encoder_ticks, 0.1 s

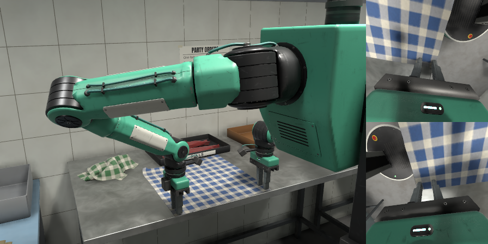R joints 72 30 -115 119 58 -70 13, 371 -91 17, -1 0 -100, 100 -7 -1, 26. L joints 80 55 -124 122 59 -58 -16, 395 265 17, 0 -1 -100, -100 7 0, 26. Torso joints 779. Base. Camera -421 677 567, 85 -46 -27, -48 -87 -3
2872,2387,735,3406,2712,1254,2193,26,2960,2672,633,3434,2720,1387,1861,26,779,0,0,2048

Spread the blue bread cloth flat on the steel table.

2880,2392,739,3420,2718,1246,2196,26,2970,2682,636,3446,2728,1379,1856,26,779,0,0,2048
